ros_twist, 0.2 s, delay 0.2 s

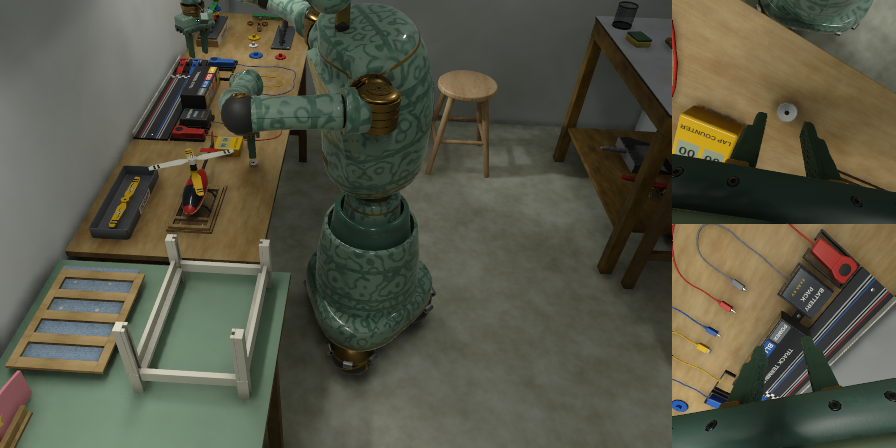R 457 -419 988, 0 0 -100, 87 49 0, 38. L 360 -88 815, 0 1 -100, 9 100 1, 38. Base. Camera 550 1364 1768, -23 -73 -65, -96 28 2

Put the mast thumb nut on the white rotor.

right_twist: {linear: {x: 0.000, y: 0.000, z: 0.000}, angular: {x: 0.00, y: 0.00, z: 0.00}}
right_gripper: {position: 0.038}
left_twist: {linear: {x: 0.000, y: 0.010, z: -0.043}, angular: {x: 0.00, y: 0.00, z: 0.00}}
left_gripper: {position: 0.038}
cmd_vel: {linear: {x: 0.000, y: 0.000}, angular: {z: 0.00}}
